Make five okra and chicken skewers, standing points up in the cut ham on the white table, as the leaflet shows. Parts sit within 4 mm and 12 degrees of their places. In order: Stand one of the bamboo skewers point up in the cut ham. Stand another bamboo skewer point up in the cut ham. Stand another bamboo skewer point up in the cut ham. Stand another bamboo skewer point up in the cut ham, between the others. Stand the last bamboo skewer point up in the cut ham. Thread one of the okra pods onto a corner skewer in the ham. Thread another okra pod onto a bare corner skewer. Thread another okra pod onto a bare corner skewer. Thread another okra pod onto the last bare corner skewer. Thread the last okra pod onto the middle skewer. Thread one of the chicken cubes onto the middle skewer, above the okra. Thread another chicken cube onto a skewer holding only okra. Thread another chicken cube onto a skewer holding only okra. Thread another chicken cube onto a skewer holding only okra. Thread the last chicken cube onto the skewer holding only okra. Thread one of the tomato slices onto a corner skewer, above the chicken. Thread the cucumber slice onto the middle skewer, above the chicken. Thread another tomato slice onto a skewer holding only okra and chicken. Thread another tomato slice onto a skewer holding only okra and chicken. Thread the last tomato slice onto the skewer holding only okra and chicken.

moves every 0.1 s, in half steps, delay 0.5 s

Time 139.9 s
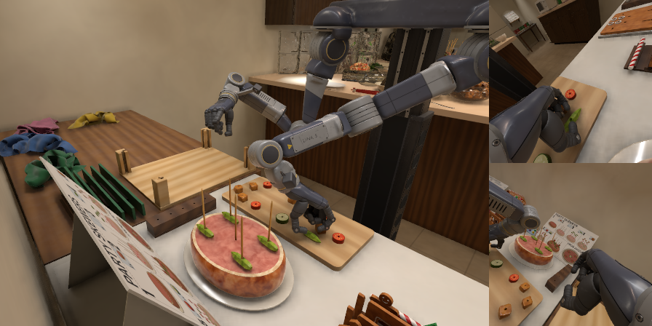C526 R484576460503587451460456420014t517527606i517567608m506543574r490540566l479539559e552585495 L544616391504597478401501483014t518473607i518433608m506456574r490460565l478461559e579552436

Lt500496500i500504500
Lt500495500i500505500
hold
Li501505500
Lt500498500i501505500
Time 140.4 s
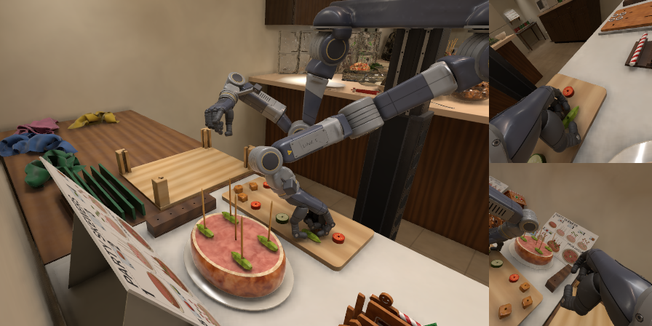C526 R484576460503587451460456420014t517527606i517567608m506543574r490540566l479539559e552585495 L544618391504597478402500482014t518473607i518433608m506456574r490460565l478461559e579552435

Li501505500
Lt500501500i500501500
Lt500499499i500502499m500500499
Lt500498498i500502498m500500497r500500498l501500498
Lt500496498i500503498r500500497
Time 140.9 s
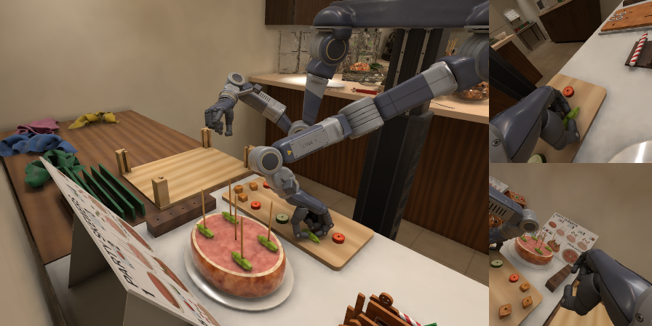C526 R484576460503587451460456420014t517527606i517567608m506543574r490540566l479539559e552585495 L544618391504597478402500482006t518468607i518438608m506456574r490460565l478461559e579552435

Li500504499m500500497r500500497l501500497
Lm500500497r500500497
Lm500500497l500500498
Li501504498m500500497r500499498l500499498
hold
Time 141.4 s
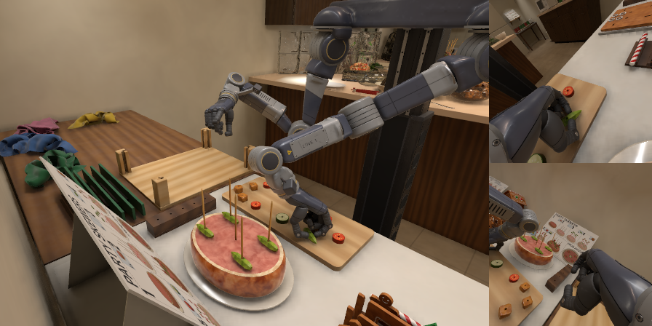C526 R484576460503587451460456420014t517527606i517567608m506543574r490540566l479539559e552585495 L544618391504597478402500482004t518468606i518441608m506456573r490460564l479461558e579552435

L503498499500502500500m500500497
L503484499500506500500r499499499
L503466499499512502500t500499499
L503454499499530502500i500503498m500501500
L500450500500546500500m500501501r500499500
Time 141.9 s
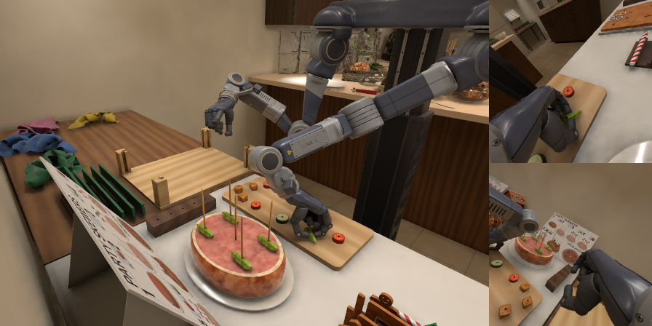C526 R484576460503587451460456420014t517527606i517567608m506543574r490540566l479539559e552585495 L544618391504597478402500482004t517467606i518441608m506456569r490460561l479460555e579552435

L494448498500554500500e520508548
L489450494500558500500m500500501r500500501l500500501e520502548
L488450493498558499500e522508538
L486452491498556499500
L483454489500556500500
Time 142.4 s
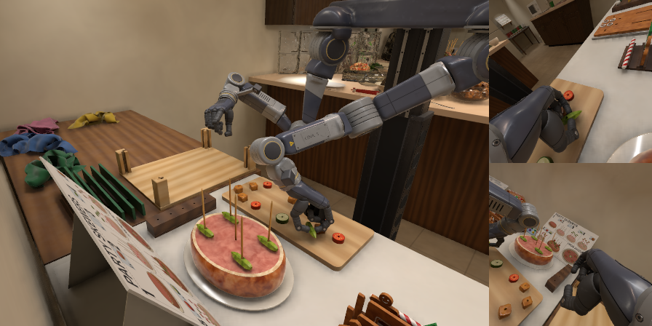C526 R483576460503587451460456420014t517527606i517567608m506543574r490540566l479539559e552585495 L543610391500597478400500500003t517467606i518441608m506456567r490459560l479460554e582555443

L481454488500558500500
L479456488500558500500
L476458489500558500500
L475458488498558499500e509508505
L473458486498556499500e506506502
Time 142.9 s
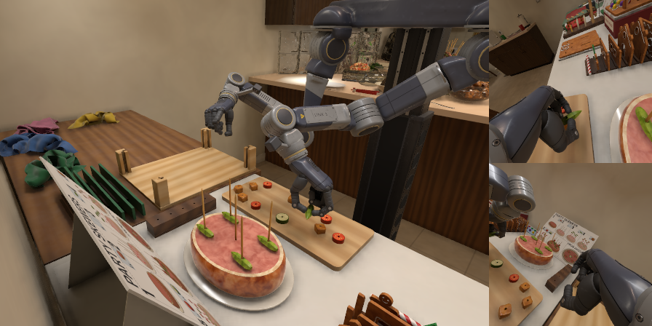C526 R484576460503587451460456420014t517527606i517567608m506543574r490540566l479539559e552585496 L539597389488597481415500552003t517467606i518441608m506456568r490459561l478460555e589558453

L471460485500556500500e502508488
L470462484500558500500
L468464484499558502500
L466466483499558502500
L464468482500558500500
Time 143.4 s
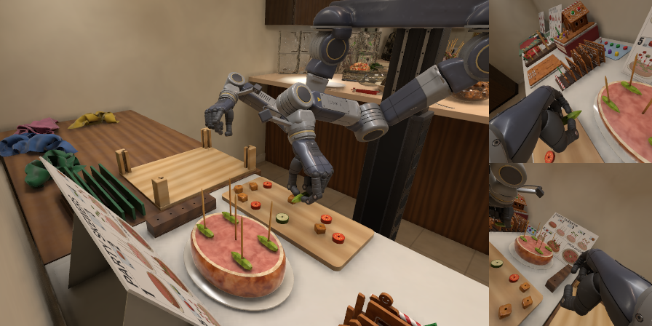C526 R484576460503587451460456420014t517527606i517567608m506543574r490540566l479539559e552585495 L531585386480598490455500590003t517467606i518441608m506456568r490459561l478460555e593561454

L464470482500556500500
L462474481499556502500
L458480480501558503500t501499499i501504498
L458488480502556501500r500500499l501500499e465474463
L462498481500550500500m500500499e469476463
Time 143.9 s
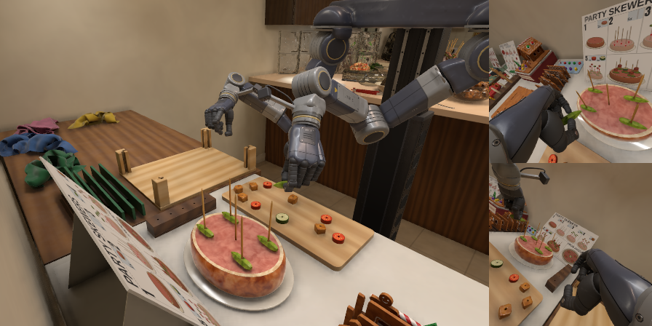C526 R484576460503587451460456420014t517527606i517567608m506543574r490540566l479539559e552585496 L521575382478598502510500600003t517467606i518441608m506456568r490459561l478460555e590561449

L471506487499538502500r500499499e482484468
L484508492499526502500r500499499l500500499
L495506496502514501500
Lt500499500
Lm500500501r500500501l500500501
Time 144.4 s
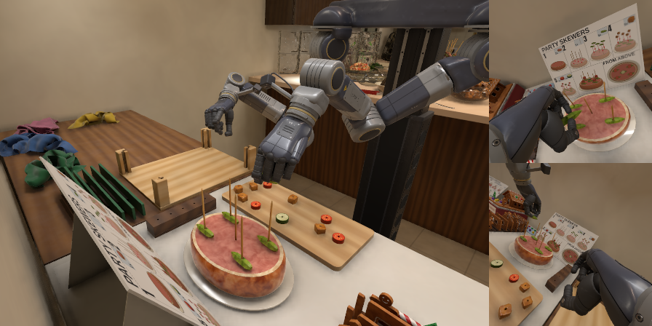C526 R484576460503587451460456420014t517527606i517567608m506543574r490540566l479539559e552585496 L510569378482598512556500583003t518467606i518441608m506456568r490459560l478460555e583556442

hold
L500500500
L485500501500504500500
L470500499499506502500
L465502497499506502500
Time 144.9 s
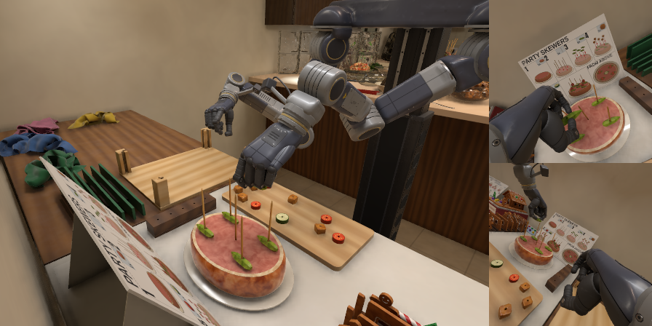C526 R484576460503587451460456420014t517527606i517567608m506543574r490540566l479539559e552585496 L505571375485597516572500569004t518467607i519442608m506456567r490458559l478460553e580554436

L469504497500506500500
L479510499
L487518500
L496524500
L502528501
